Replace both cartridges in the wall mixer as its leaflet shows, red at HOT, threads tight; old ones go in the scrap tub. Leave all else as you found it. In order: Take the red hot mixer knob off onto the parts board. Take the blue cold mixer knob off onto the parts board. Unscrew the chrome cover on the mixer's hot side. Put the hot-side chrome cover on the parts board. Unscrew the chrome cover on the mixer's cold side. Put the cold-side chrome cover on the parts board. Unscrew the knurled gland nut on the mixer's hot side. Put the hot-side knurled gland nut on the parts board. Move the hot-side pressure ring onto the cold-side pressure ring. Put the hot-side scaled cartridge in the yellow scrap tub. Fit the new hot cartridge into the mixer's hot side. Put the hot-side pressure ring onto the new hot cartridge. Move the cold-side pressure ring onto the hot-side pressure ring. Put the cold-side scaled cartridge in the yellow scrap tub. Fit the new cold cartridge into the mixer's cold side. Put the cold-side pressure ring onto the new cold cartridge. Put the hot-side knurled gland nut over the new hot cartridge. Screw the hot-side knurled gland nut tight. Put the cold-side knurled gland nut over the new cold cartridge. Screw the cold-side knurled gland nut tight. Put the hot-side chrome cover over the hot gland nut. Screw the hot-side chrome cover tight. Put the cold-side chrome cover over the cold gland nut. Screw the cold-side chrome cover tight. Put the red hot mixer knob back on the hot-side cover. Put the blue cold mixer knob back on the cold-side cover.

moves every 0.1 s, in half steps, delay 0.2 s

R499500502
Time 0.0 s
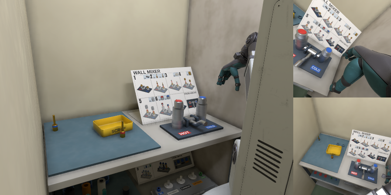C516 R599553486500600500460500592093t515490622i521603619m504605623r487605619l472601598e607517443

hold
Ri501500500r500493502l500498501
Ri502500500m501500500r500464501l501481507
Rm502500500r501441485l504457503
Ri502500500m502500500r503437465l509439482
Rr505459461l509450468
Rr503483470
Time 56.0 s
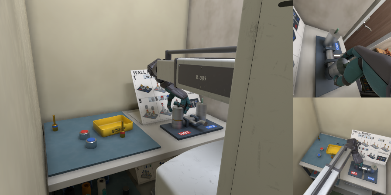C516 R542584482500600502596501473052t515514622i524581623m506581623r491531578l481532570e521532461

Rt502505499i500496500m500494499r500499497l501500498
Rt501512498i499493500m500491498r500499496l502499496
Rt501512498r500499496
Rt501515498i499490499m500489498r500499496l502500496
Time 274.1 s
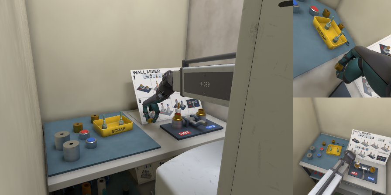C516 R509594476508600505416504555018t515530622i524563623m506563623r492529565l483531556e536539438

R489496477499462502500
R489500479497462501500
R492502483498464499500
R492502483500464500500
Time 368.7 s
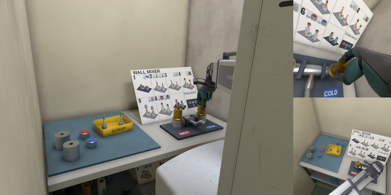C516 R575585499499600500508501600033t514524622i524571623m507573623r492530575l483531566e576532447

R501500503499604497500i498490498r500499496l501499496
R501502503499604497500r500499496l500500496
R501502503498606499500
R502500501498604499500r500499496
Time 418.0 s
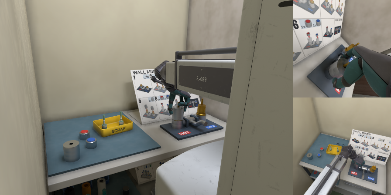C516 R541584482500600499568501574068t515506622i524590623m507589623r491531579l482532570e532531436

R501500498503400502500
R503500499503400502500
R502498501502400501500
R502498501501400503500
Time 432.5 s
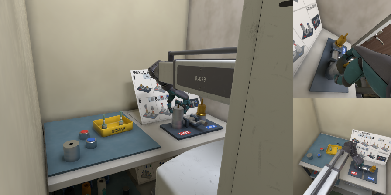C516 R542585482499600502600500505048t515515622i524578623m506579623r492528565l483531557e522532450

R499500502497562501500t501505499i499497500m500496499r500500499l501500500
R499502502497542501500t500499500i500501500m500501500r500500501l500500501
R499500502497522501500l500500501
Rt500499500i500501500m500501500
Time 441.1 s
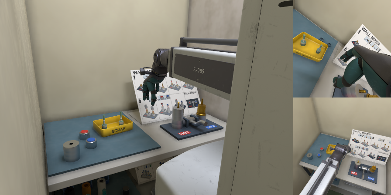C516 R504569470500600500463500593063t515508622i524587623m506587623r492531578l482532570e528519423

R406522451499486502500
R408520448499486502500
R411520442499486502500
R413520439499486502500
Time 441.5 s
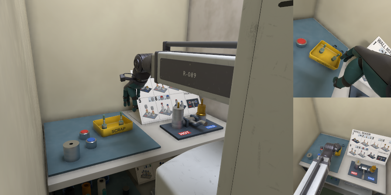C516 R481574458500600500452500588063t515508622i524587623m506587623r492531578l482532570e510523414

R415520436499484502500
R419520433499484502500
R423520431499486502500
R425520428499486502500
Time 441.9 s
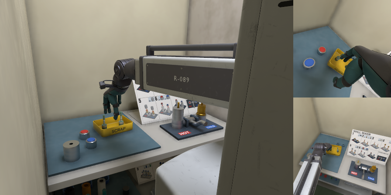C516 R465578447500600500444500583063t515508622i524587623m506587623r492531578l482532570e500526407

R427520424499486502500
R429520421499484502500
R435518420497484501500
R442518422497486501500
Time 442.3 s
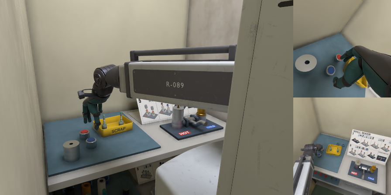C516 R448582431500600501436500577063t515508622i524587623m506587623r492531578l482532570e489529396

R455514437499488502500
R468510457499490502500
R483504478499492502500
hold
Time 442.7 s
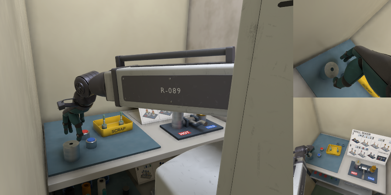C516 R436586415500600501428500570063t515508622i524587623m506587623r492531578l482532570e479532384

R500500500
hold
hold
R504506500498500499500
R508516495
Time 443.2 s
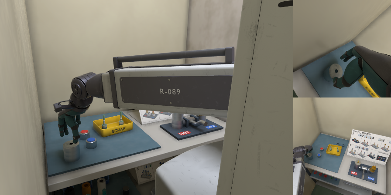C516 R435586413500600500427500568063t515508622i524587623m506587623r492531578l482532570e479532383

R508526495500498500500
R504530498500498500500i500501500m500499500
R502532501t500503500i500497500m500496500
R502530501t500504500
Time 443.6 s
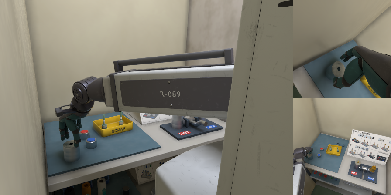C516 R436591412500600500426500568063t515508622i524587623m506587623r492531578l482532570e480536383

R502524501m500496500
R502518501t500503500i500497500m500498500
R501510503i499500500m500498500r500500499
Rt501507499i499497500m500495499r500499496l501500498
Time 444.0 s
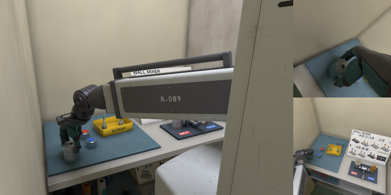C516 R436596412500600500426500568056t515512622i524584623m506582623r492531578l482532570e480541383

Rt501511499i499495500m500493499l502499496
Rt501511499i500494500m500493499r500499496
Rt500511499i500495500m500492499r500499496l502499496
Rt500513498i500495500m500490499r500499496l501499496
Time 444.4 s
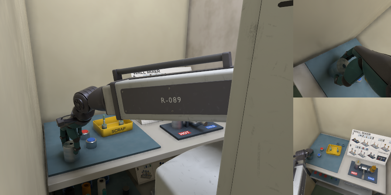C516 R436596412500600500426500568049t516516622i523580623m506581623r492530575l483531567e480541383

Ri500495500r500499496l501499496
R501488503t500514497m500490498r500499496l501499496
R501470503i500495500r500499496l501500496
R508454514r500499496
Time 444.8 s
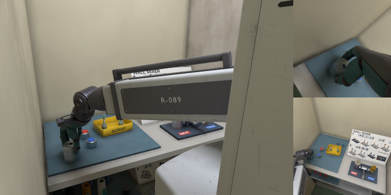C516 R436596412500600500426500568048t516516622i524579623m506580623r492529571l484530562e480540383

R516444531500498500500r500499496
R535446554r500499496l500500498
R554454573
R568464584
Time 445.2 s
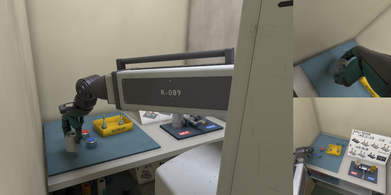C516 R438586416500600500426500567048t516516622i524579623m506580623r492528568l484530559e481534385

R573470587
R579476584500498500500r499501498l500501500
R582476581
R585476576
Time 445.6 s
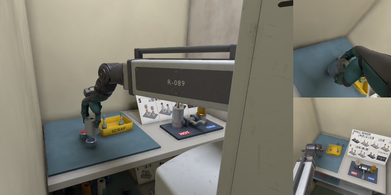C516 R453579433500600499426500567048t515516622i524579623m506580623r492528566l483530557e492527398

R588476571r500501497
R593476567
R596476562
R599476557501498498500
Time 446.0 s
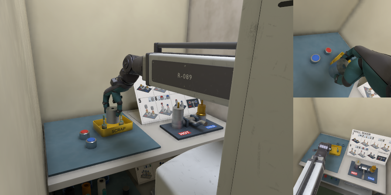C516 R471574448499600499425500566048t515516622i524579623m506580623r492529565l483531557e506523411

R598474554
R599476552
R602476552
R602476552
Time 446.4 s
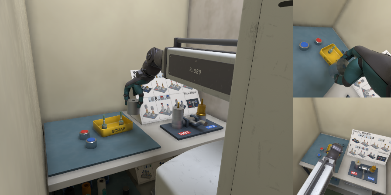C516 R492568459500600500424500565048t515516622i524579623m506580623r492529564l483531557e522519420

R601476553
R599476552498498499500
R600476550
R600476550
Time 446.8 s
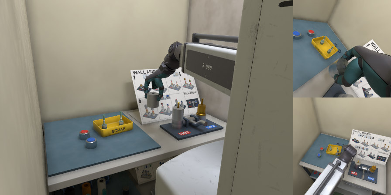C516 R513563470499600500424500565048t515516622i524579623m506580623r492529564l483531557e539515429

R599476552501500498500
R599476552
R601476553
R600476550
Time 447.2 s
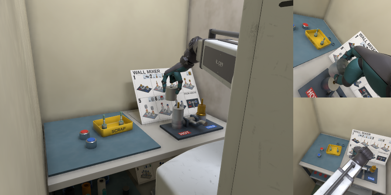C516 R537557481499600500423500564048t515516622i524579623m506580623r492529564l483531557e561510442

R600476550499498497500
R599478552
R599484552
R588506545
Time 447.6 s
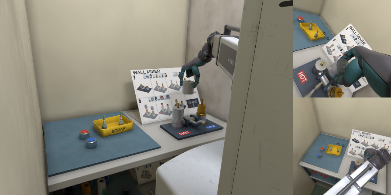C516 R559552492500600499423500563048t515516622i524579623m506580623r492529564l483531557e579505453

R571530534
R546542521
R524542510
R508530503500498500500
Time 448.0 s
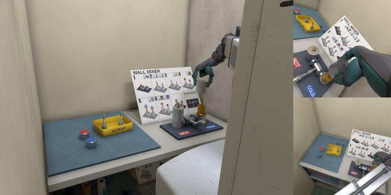C516 R574557499500600499423500563048t515516622i524579623m506580623r492529564l483531557e592509460

R500514500
hold
hold
R500510500
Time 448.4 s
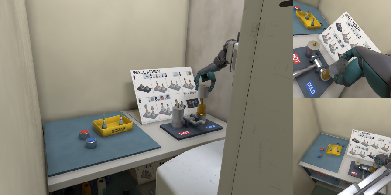C516 R575561499500600499422500563048t515516622i524579623m506580623r492529564l483531557e593512461

R499524502501500498500
R499534502
R499536502
R500538500
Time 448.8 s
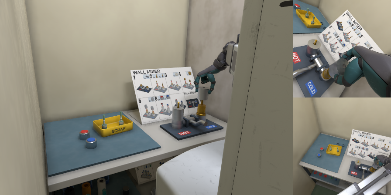C516 R575564499500600500422500563048t515516622i524579623m506580623r492529564l483531557e593514460

R499538502
R499536502
R499538502
R500538500
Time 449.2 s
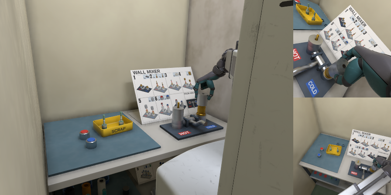C516 R575572499500600500422501563048t515516622i524579623m506580623r492529564l483531557e593521460

R500536500
R500530500
R499524502
R499518502
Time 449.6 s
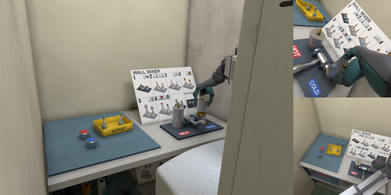C516 R575580499500600500422500563048t515516622i524579623m506580623r492529564l483531557e593527460

R499514502i499495499
hold
R500502500
hold
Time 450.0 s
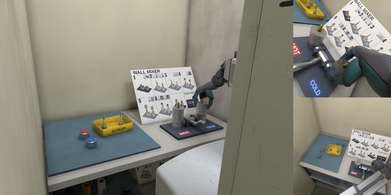C516 R575584499500600500422500563048t516516622i524579623m506580623r492529564l483531557e592531460

hold
R500502500500504500500
R500502500500508500500
R501500503500516500500
R501500503500526500500
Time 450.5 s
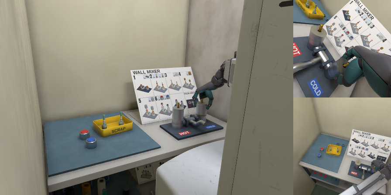C516 R575584499501600500424501565048t515517622i524580623m506581623r492529564l483531557e592531460

R499502502500546500500
R499502502500566500500
R500502500500586500500
R500502500500598500500
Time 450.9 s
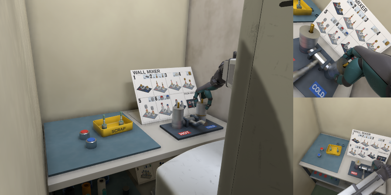C516 R575584499500600499442501581048t516517622i524580623m506580623r492529564l483531557e589531456

R499502502501602498500t499512498i499494500m500489498
R499502502501602498500
R499502502501604498500
R501502503500604500500
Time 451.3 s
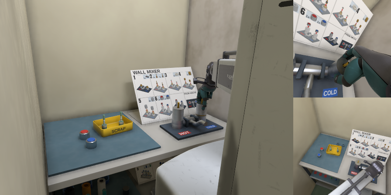C516 R575584499500600499508501600048t516517622i524580623m507580623r492529564l483531557e576531447

R501502503498604499500
R502502501499604497500
R502502501499604497500
R502502501498604499500
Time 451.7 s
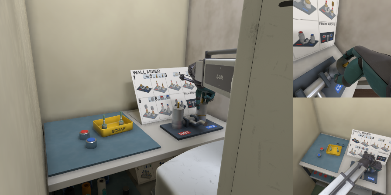C516 R575584499499600500580500560048t516516622i524579623m507580623r492529564l483531557e556531455

R502502501497604498500
R502502501496602500500t498514497m500491498
R502502501497592501500
R502502501497580501500t499511498i499497500m500494499r500500499
